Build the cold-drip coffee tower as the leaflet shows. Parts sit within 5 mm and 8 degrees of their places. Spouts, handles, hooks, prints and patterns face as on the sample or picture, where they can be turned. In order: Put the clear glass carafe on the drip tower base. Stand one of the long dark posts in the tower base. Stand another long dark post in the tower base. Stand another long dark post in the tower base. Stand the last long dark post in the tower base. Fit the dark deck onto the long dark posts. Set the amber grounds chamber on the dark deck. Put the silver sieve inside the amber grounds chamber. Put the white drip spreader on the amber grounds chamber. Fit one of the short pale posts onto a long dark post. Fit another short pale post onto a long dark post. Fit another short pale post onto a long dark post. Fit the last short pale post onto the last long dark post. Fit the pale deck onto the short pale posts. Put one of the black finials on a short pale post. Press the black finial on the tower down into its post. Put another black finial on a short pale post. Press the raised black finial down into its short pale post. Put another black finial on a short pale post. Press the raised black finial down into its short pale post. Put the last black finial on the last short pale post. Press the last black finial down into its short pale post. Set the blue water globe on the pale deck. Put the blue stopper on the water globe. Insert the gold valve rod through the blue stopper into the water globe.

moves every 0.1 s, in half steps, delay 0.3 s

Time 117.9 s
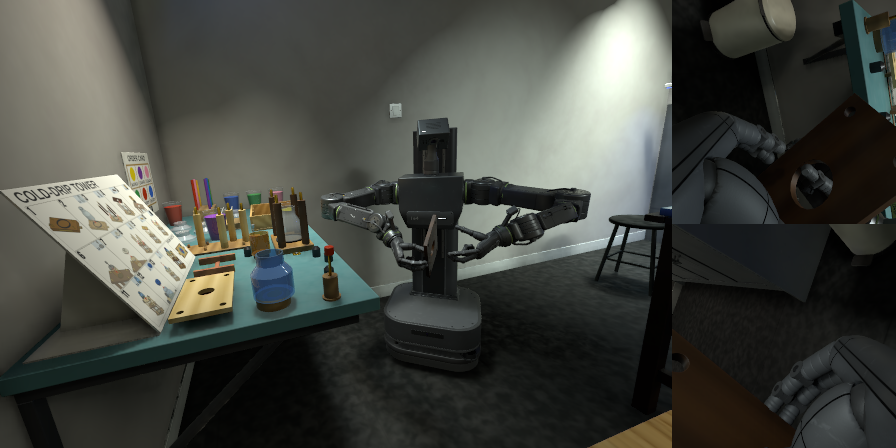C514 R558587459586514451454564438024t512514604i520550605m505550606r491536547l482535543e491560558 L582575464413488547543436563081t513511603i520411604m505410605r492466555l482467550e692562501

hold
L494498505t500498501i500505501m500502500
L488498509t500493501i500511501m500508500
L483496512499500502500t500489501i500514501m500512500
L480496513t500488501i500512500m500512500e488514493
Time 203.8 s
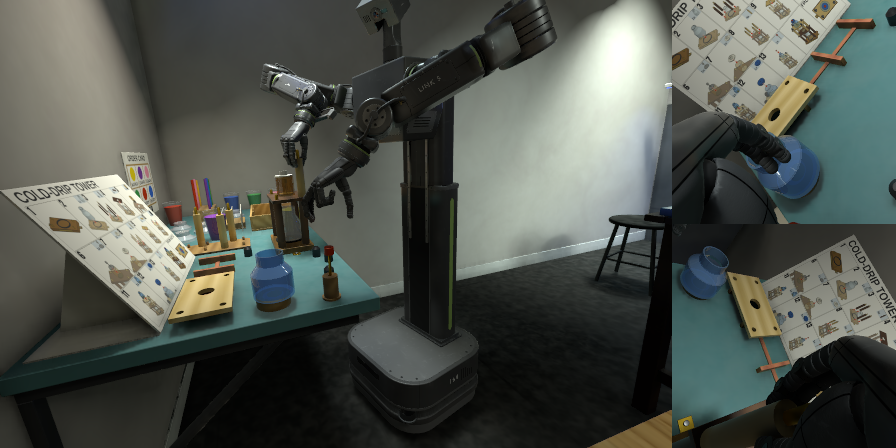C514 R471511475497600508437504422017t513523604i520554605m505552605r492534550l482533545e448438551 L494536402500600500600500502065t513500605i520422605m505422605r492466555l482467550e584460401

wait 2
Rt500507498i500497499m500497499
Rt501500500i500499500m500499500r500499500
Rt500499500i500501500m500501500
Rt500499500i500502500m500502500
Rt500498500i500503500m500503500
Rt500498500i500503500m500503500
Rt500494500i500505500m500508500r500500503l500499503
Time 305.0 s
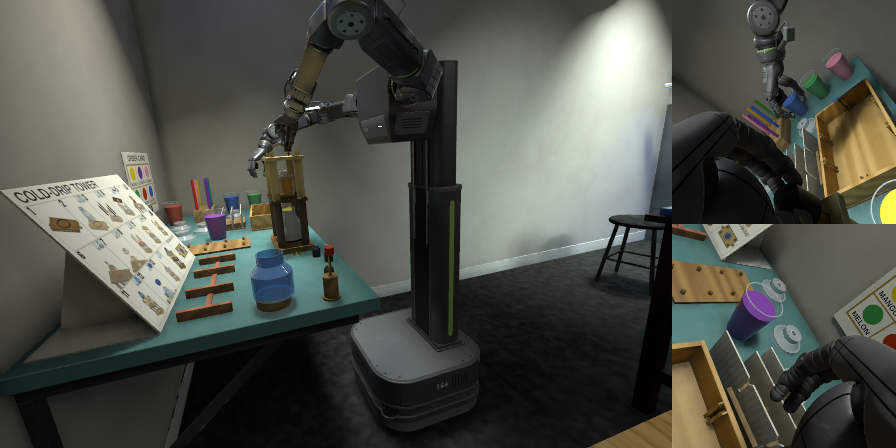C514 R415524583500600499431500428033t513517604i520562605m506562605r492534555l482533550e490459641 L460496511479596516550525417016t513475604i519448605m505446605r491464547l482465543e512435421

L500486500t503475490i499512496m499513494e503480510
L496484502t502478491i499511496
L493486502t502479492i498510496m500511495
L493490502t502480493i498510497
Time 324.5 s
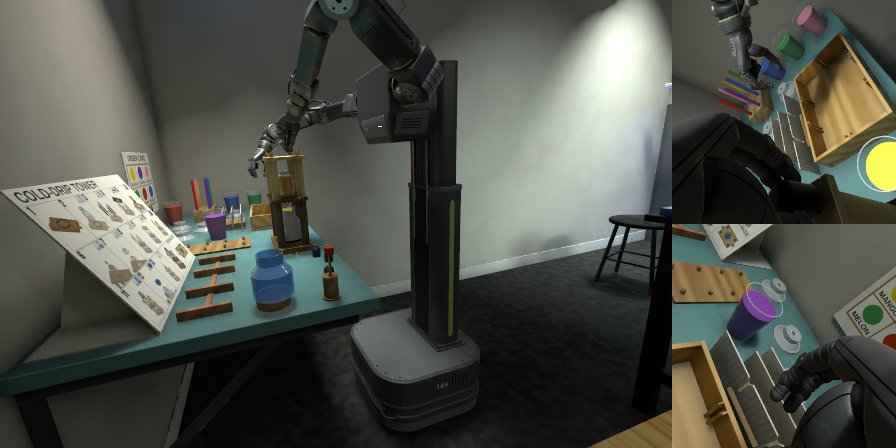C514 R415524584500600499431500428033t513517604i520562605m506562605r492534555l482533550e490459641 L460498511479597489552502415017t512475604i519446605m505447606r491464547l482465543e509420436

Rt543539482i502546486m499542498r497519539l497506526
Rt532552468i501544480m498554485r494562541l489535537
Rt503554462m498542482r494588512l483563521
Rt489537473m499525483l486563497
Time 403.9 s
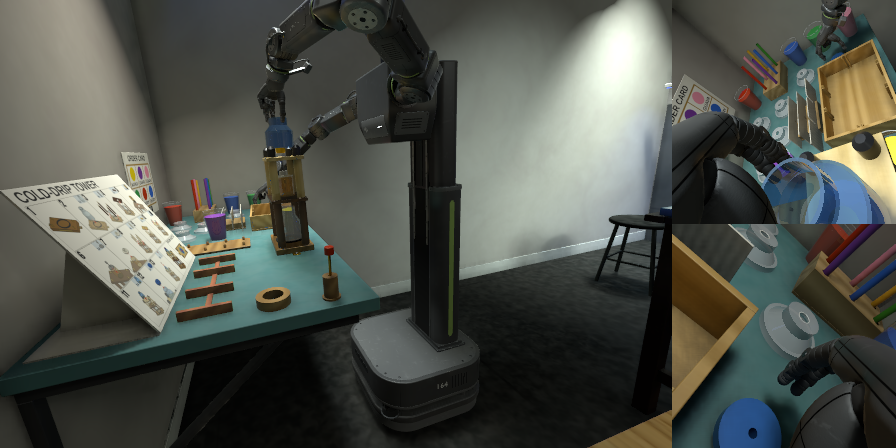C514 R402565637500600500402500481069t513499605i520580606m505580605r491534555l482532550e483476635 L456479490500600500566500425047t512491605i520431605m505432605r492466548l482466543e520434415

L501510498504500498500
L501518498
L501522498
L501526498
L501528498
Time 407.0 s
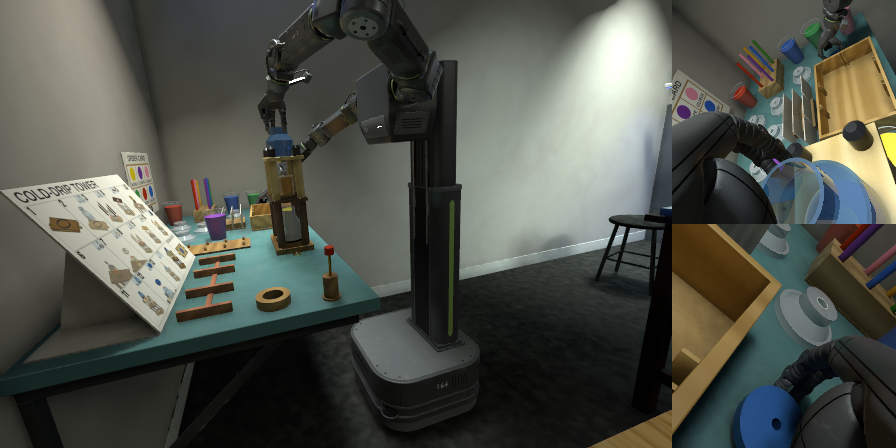C514 R402573637500600500402500481051t513506605i520570606m505570605r491534555l482532550e483484632 L456485490501600501566500425061t512498605i520424606m505424606r492467549l482467545e519438415

Rt501515499i499497500m500494499r500500497l501501498 Lr500500502l500500501
Rt501517499i499493500m500492499 Lr500500502l500500501
R502494497m500492498 L504496498l500500501
R502478497500498500500t500515498i499491499m500490498r500500498l501500498 L502480497r500500502l500500501
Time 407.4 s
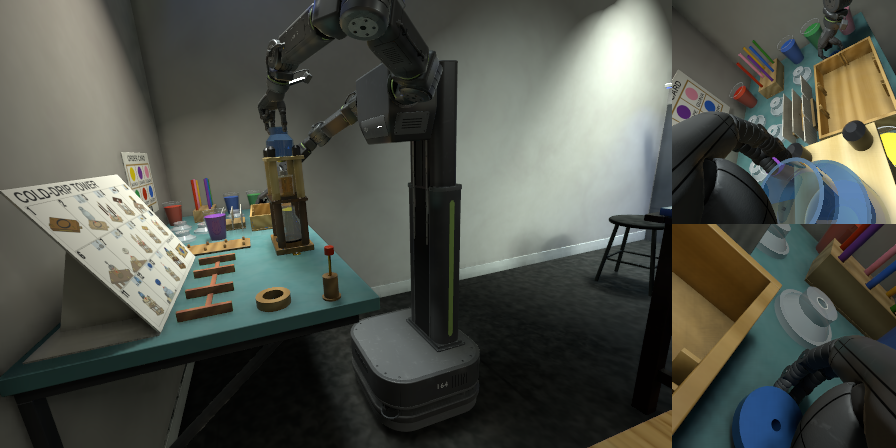C514 R402573637500600500402500481050t513507605i520569605m505569606r491534554l482533549e483484632 L456485490501600501566500425063t512499605i520423606m505423606r492467553l482467548e519438415

R502454494500496500500r500500498 L504460495l500500502
R505422486500494500500r500500498l500500498 L508434483e517478498
R512396471500492500500t501516498r500500498l500500498 L516420465e532474491
R523384450500490500500 L528438433
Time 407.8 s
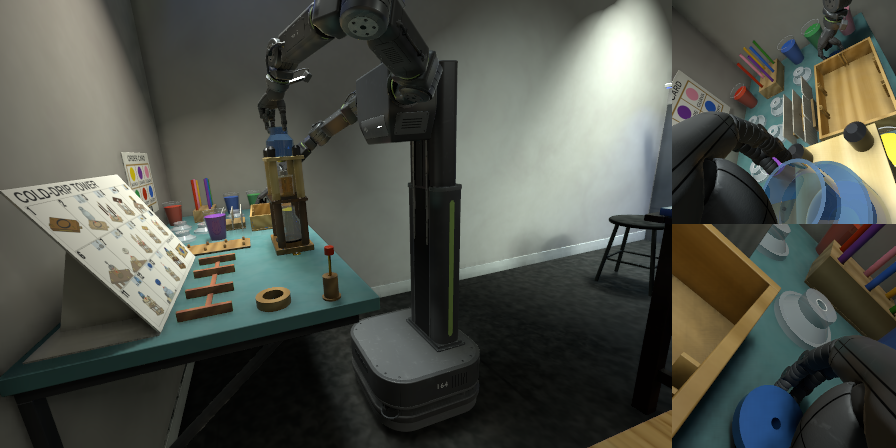C514 R402571636500600500402500481048t513508605i520569605m505569605r491534552l482533547e483483632 L456484490501600501566500425064t512499605i520423606m505423606r492467555l482467549e519438415

R534384425500488500500m500492498r500501498l500501498 L539474404
R542396401500488500500 L546516385
R545406386500490500500 L546544379
R547414380500490500500r500501498l500501499 L546560379e589556452
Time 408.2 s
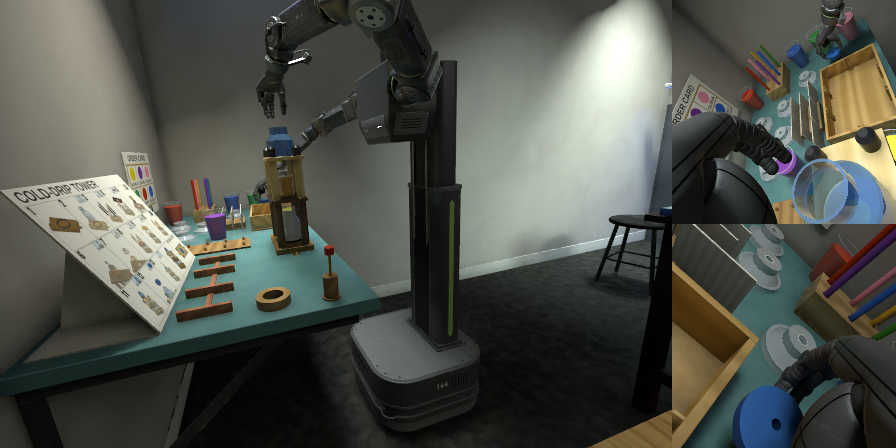C514 R405554630500600500403500475048t513508604i520568605m505568605r492534550l482533545e489469640 L459474481501600501566500425064t512499605i520423606m505423606r492467555l482467550e527436411

R547418378499490502500 L546566382
R548418376499490502500 L548568383497500500500
R548420376499490502500 L548568383
R548420376500488500500 L547568380
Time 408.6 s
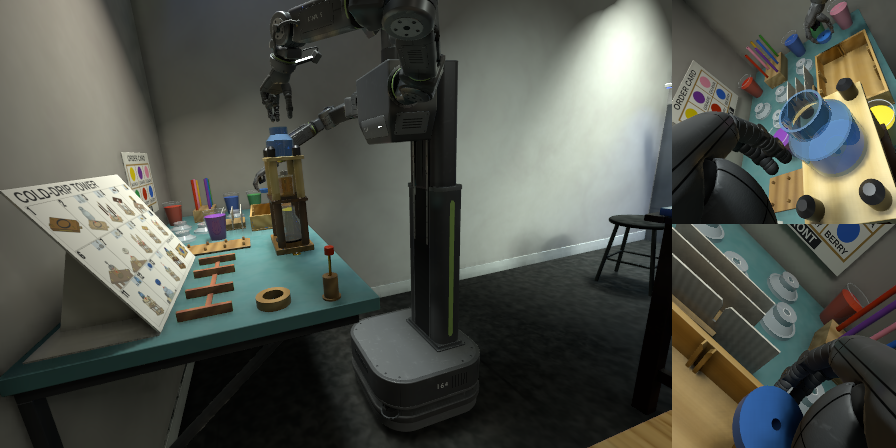C514 R411541614500600500405501470048t513508604i520568605m505568605r492535548l482535543e495465644 L465480464501600502566501425064t512499605i520423606m505423606r492467555l482467550e538443404

R548420376500488500500 L547568380
R548420376498488499500 L546568382
R548420376498488499500 L546568382
R548422376498488499500 L546568382
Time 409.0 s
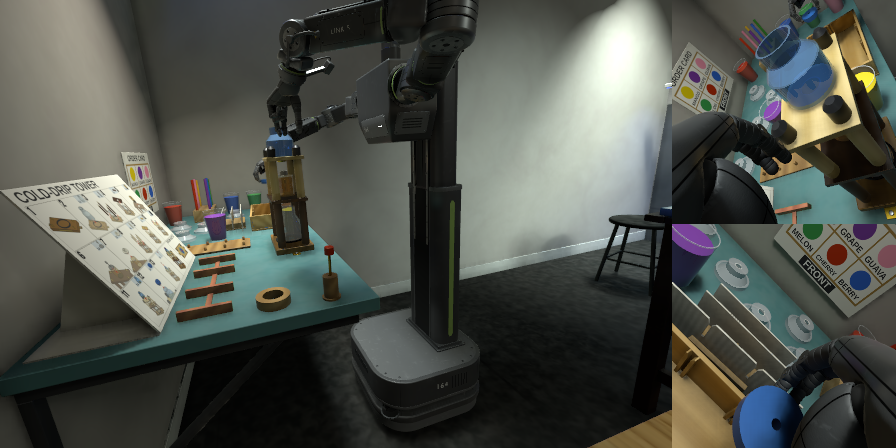C514 R418529594500600500406500465048t513508604i520568605m505568605r492535547l482535543e498463645 L472491445500600501566500424064t512499605i520423606m505423606r492467555l482467550e552452399

R548422376500488500500 L546568382
R547422378500490500500e440472463 L546568382
R548422379500490500500e433464452 L546568382497498500500
R548422379498490499500e429458444 L546570385
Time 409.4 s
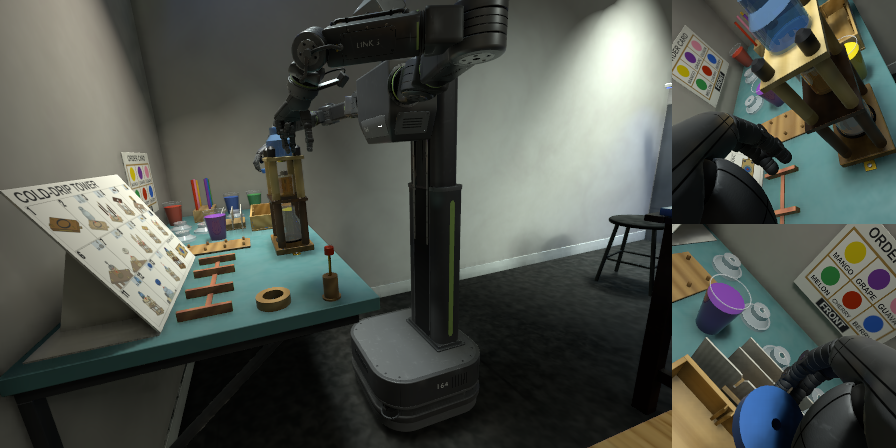C514 R426515572500600500409500458048t513508604i520568605m505568605r492535547l482535543e492461642 L480504424501600501565500424064t512499605i520423606m505423606r492467555l482467550e567459398

R548424379498488499500e428454436 L543576390
R548424379498488499500 L540588400
R548424379500488500500 L534602415497500500500
R548422379500488500500 L527610438
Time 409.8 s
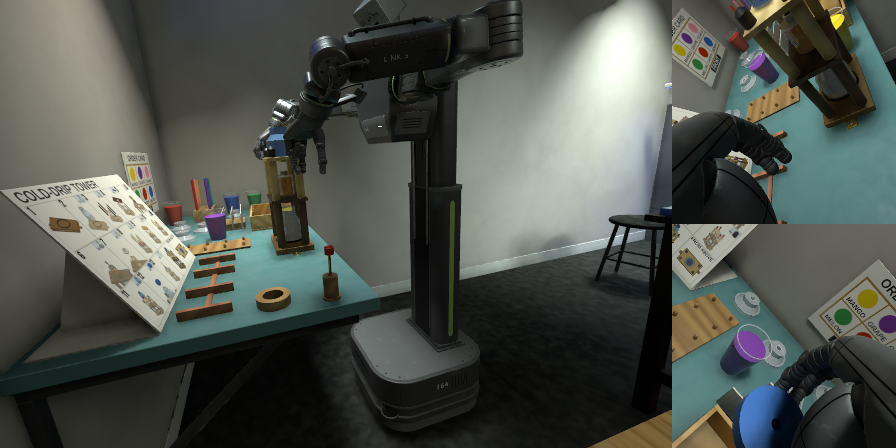C514 R433504555500600500411500454048t513508604i520568605m505568605r492535547l482535543e484457637 L486514407500600501566500425064t512499605i520423606m505423606r492467555l482467550e571461398

R550422380500488500500e439436402 L518612459e465508496
R549422382498490499500e451420396 L511596478
R549422382498490499500e466404392 L507572490
R549424382498490499500e480400387 L505542496
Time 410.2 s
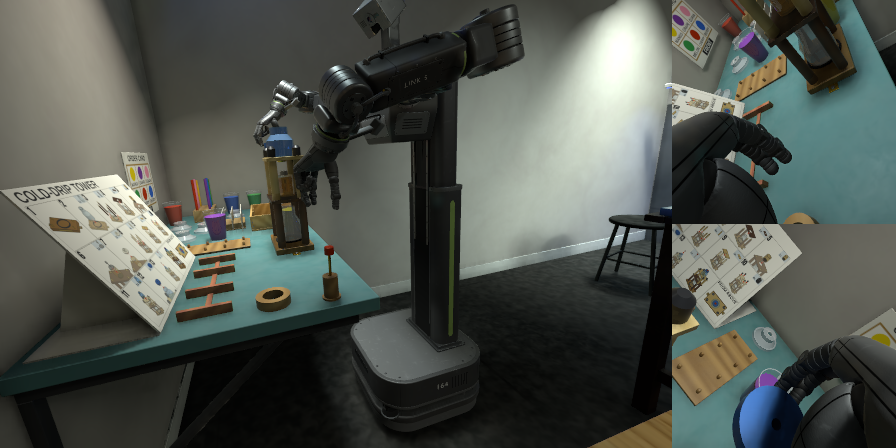C514 R440492535500600500414500448048t513508604i520568605m505568605r492535547l482535543e473449625 L491530394500600501566500425064t512499605i520423606m505423606r492467555l482467550e571464398

R550422380499488502500e489406384
R550424380499488502500e503406382
R548430383499488502500e509420384 L500500503
R544462391498488499500e503450392
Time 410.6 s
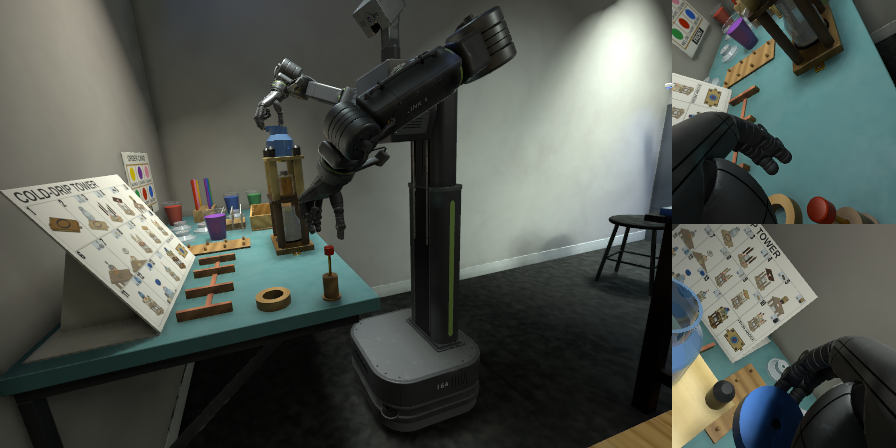C514 R448478513500600500418500443048t513508604i520568605m505568605r492535547l482535543e465431603 L492542392500600500566500425064t512499605i520423606m505423606r492467555l482467550e566465398

R539500404498486499500e496480405
R526532435
R515544466497492500500
R508534489
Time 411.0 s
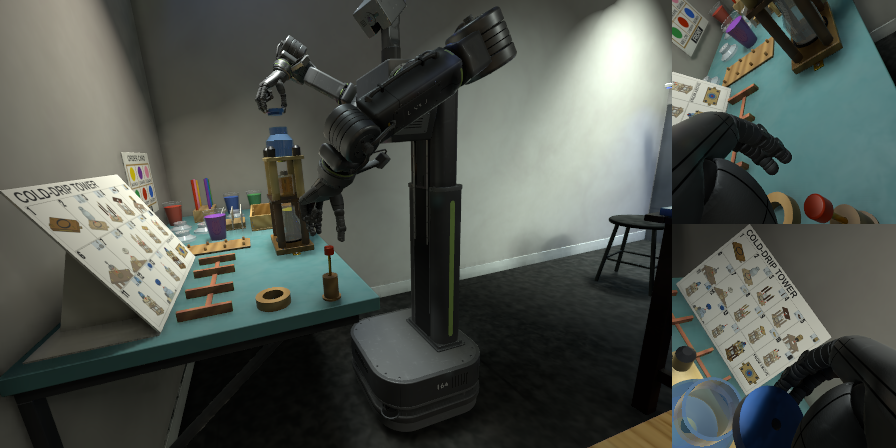C514 R454470496500600501421500438048t513508604i520568605m505568605r492535547l482535543e466421589 L492542392500600500566500425064t512499605i520423606m505423606r492467555l482467550e566465398

R504520501
hold
hold
hold
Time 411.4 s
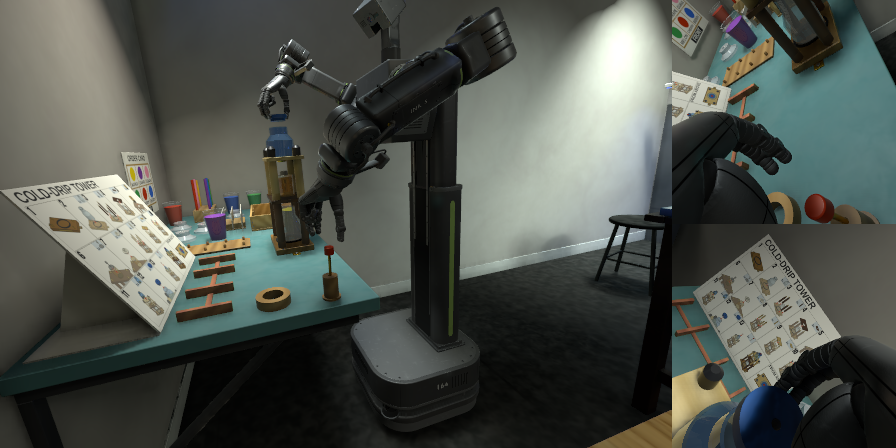C514 R457476490500600500424500435048t513508604i520568605m505568605r492535547l482535543e464422581 L492542392500600500566500425064t512499605i520423606m505423606r492467555l482467550e566465398

hold
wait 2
L501496506
R501500506 L500496507
R500500507
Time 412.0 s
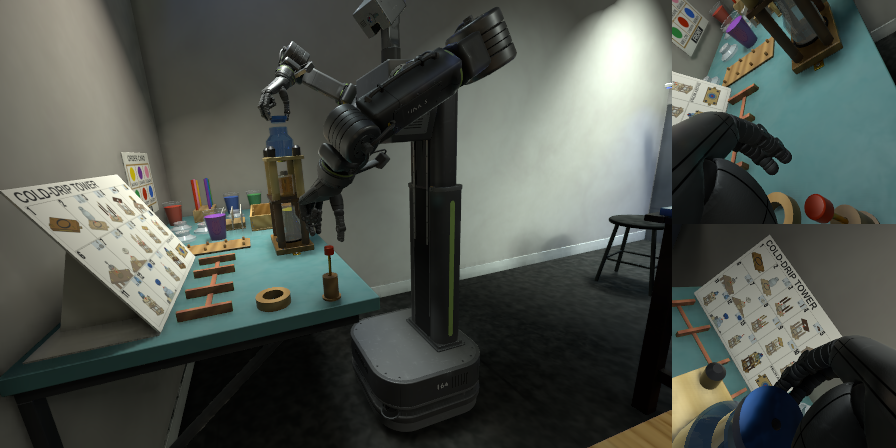C514 R457477490500600500424500435048t513508604i520568605m505568605r492535547l482535543e464423581 L492542392500600500566500425064t512499605i520423606m505423606r492467555l482467550e566465398

hold
hold
hold
hold
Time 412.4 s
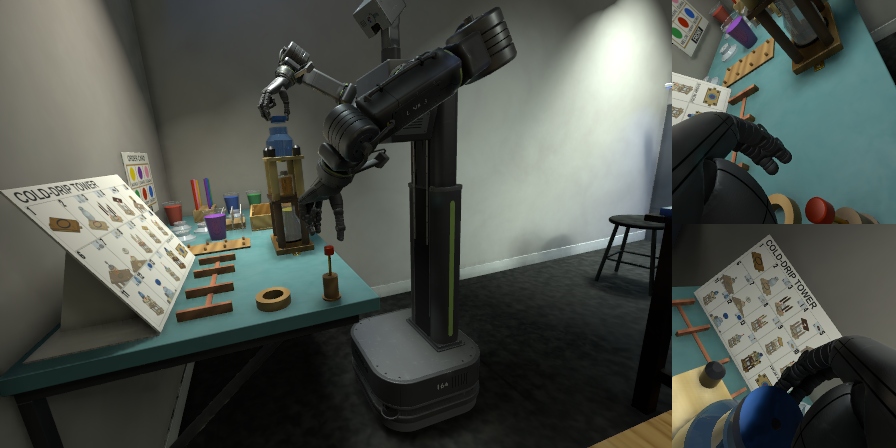C514 R457477490500600500424500435048t513508604i520568605m505568605r492535547l482535543e464423581 L492542392500600500566500425064t512499605i520423606m505423606r492467555l482467550e566465398

R500506503t502520498i500491499m499490498r500501500
R500514503501500498500t503527495i499487498m499486496
R500520503t503529494
R500522503t503530494i499485498m500485496
R500524503t502529494
R500524503
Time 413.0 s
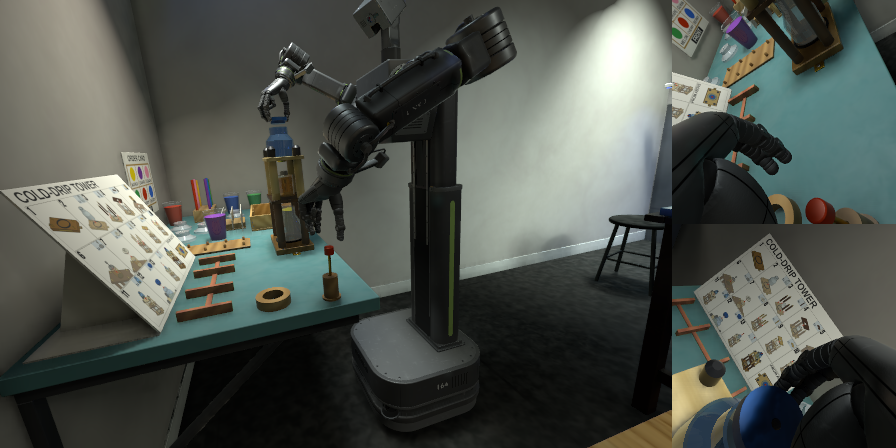C514 R457478490501600500424500435047t513508604i520568605m504567605r492536547l482535543e464424581 L492542392500600500566500425064t512499605i520423606m505423606r492467555l482467550e566465398

R500520503
hold
R500504503
R500496503
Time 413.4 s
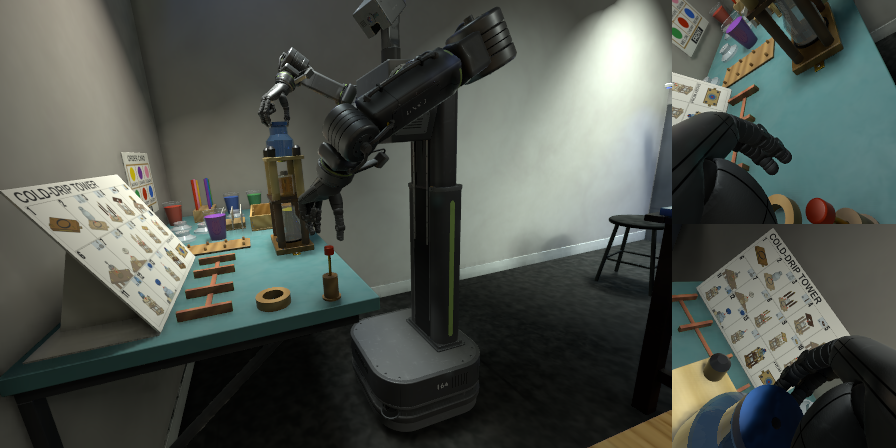C514 R456481490501600500424501435047t514508604i520568605m504567605r492536547l482535543e463425580 L491542392500600500566500425064t512499605i520423606m505423606r492467555l482467550e566465398

R500494503
hold
hold
hold
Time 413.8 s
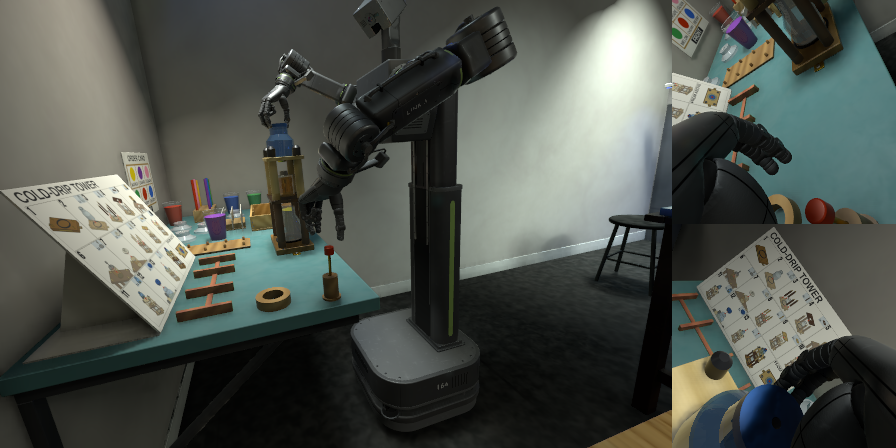C514 R456482490501600500424501435047t514508604i520568605m504567605r492536547l482535543e463426580 L492542392500600500566500425064t512499605i520423606m505423606r492467555l482467550e566465398

hold
Rt501529494
L503508502t500495500i500505500m500505500
L506524502t500490500i500510500m500511500
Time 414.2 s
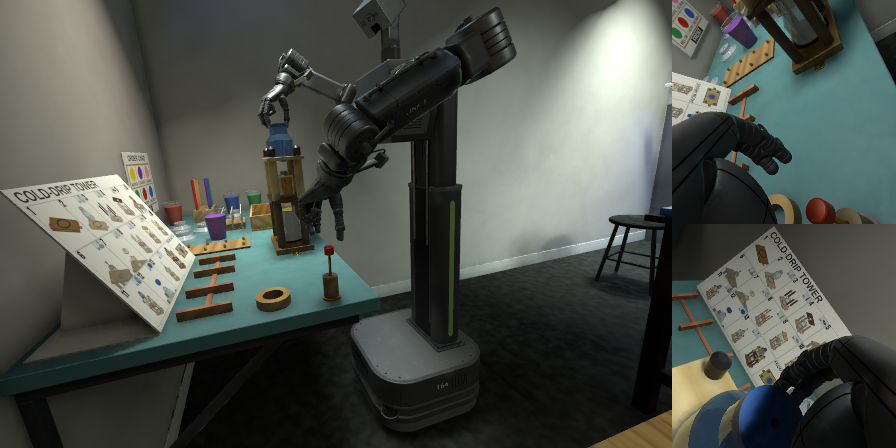C514 R456482490501600500424501435047t514508605i520568605m504567605r492536547l482535543e463425580 L491542392500600500566500425064t512499605i520423606m505423606r492467555l482467550e566465398

L506536502t500489500i500511500m500512500
L503542502t500490500i500510500m500510500
L503534502t500497500i500505500
Lt500497500i500504500
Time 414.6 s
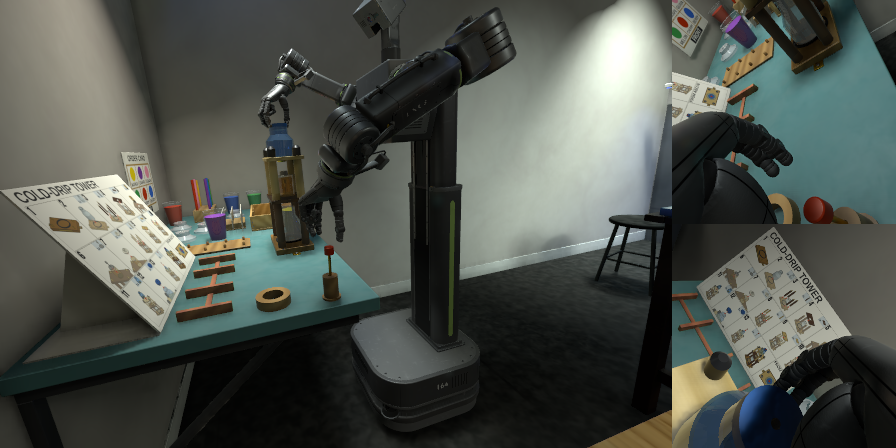C514 R456482490501600500424501435047t513508605i520568605m504567605r492536547l482535543e463425580 L492543392500600500566500425055t512495605i520427606m505427606r492467555l482467550e565465398

L503508502t500497500
Lt500496499i499503499m500503499
Lt500498500i500500499m500501500
L500498503
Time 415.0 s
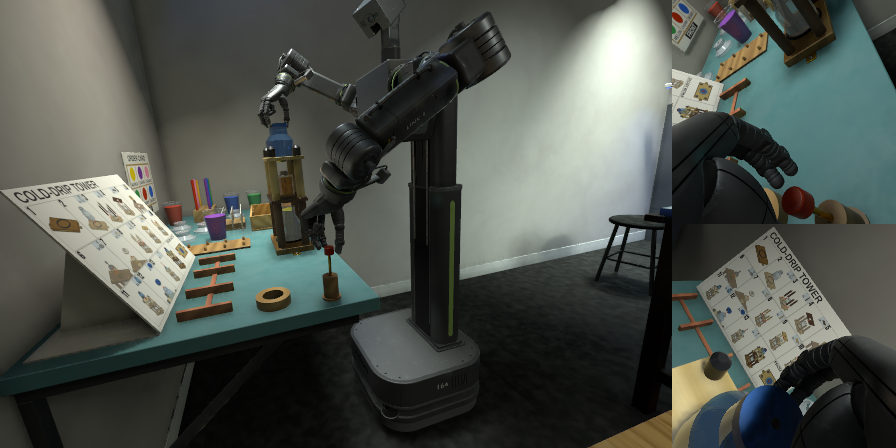C514 R456482490501600500424501435047t513508604i520568605m504567605r492536547l482535543e463425580 L492549392500600500566500425038t512487605i520437606m505437606r492467555l482467550e563467398

Li500499500m500499500
Rt500515499i499492500m501492499 Lt500495500i500503501m500505500
Rt501500500i500500501m500499500
Rt500499500i500501500m500501500 Lt500494500i500504500m500505500
Rt500499500i500502500m499501500 Lt500495500i500506500m500505500
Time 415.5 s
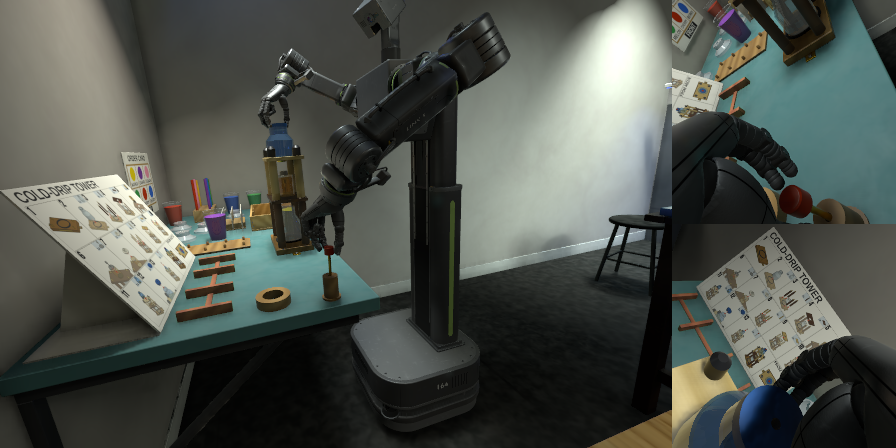C514 R456482490501600500424501435047t513508604i520568605m505567605r492536547l482535543e463425580 L492550392500600500566500425033t512484605i520438605m505438605r492467555l482467550e563467398

Rt500499500i500502500m500502500 Lt500495500i500506500m500505500
Rt500498500i500503500m500503500 Lt500495500i500505500m500505500
Rt500493500i500508500m500508500r500500501l500499502 Lt500495500i500506500m500505500
Rt500495500m500507500r500498505l501498503 Lt500499500i500506500m500501500
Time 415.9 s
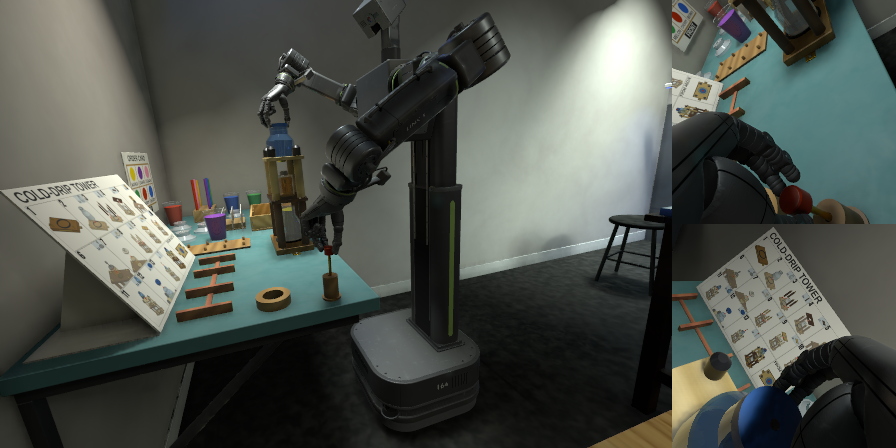C514 R456481490501600500424501435052t513505605i521570606m504570605r492536547l482535543e463425581 L492550392500600500566500425019t513477605i520445606m505446605r492467555l482467550e563467398

Rt500497500r500499504l500498504 Li500506500
Rm501502500l500499502 Lt500494498i500502499m500503498
Rt500501500i499500500r500498503l500500501 Lt501488497i499502498m500505498r500499498l501500498
Rr500498503l501500501 Lt501489498m500504499r500500497
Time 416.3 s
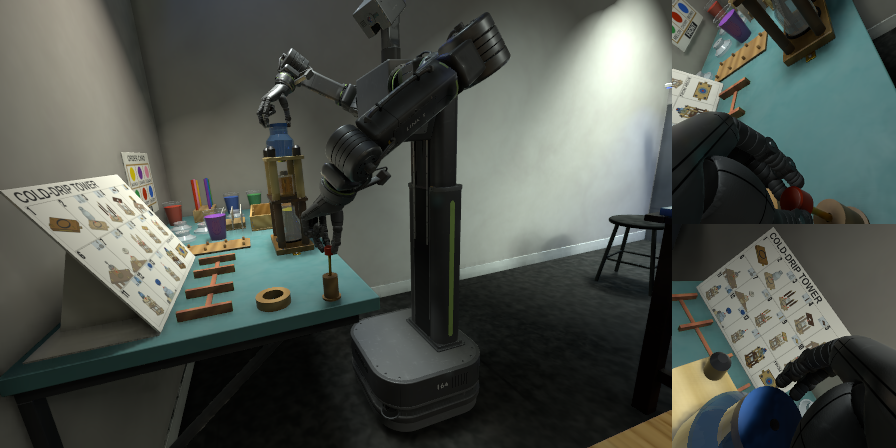C514 R456481490501600500424501435064t513500605i521577606m505577605r492535550l482533545e463425581 L492550392500600500566500425014t513476605i520449606m505448606r492467555l482467550e563467398

R502490504 L500488503t501490498i499503499m500504499
R501474508l500500501 L500472503t501491497i499505499m500505498r500500498l500500498
R498464529r500501501l500500501e510486527 L500442503t501491497m500506498r500500498
R494462561l500500501e514488561 L502410504r500500498l500500498
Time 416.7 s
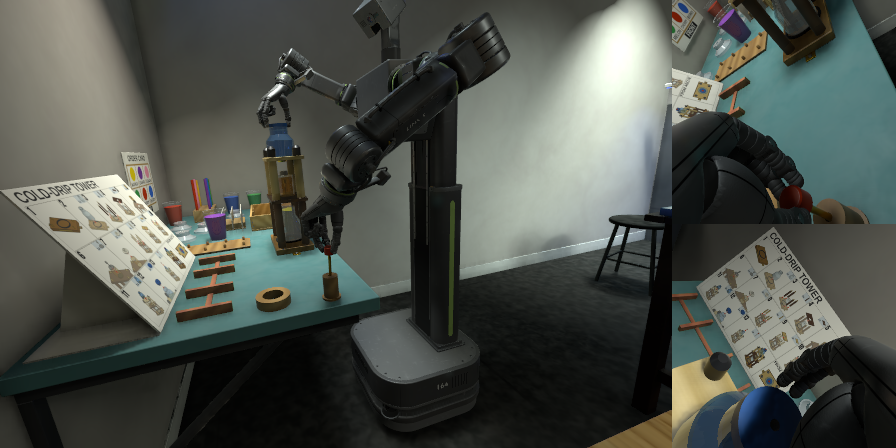C514 R456481490501600500424501435065t513501605i520578606m505578605r492533554l482533547e463425580 L492550392500600500566500425012t513473605i520449605m505448606r492466553l483467549e563467398

R488470593l500500501e516500595 L501384508t501490497r500500498l501499498
R483480620r500500501l500500502e521514618 L498370519i499505498r500500498
R480488633e527528630 L489366534t501488497i499506498m500506497r500500498l500499498
R480492637e536536635 L483370552500502500500t501487496m500507497r500500498l500500498
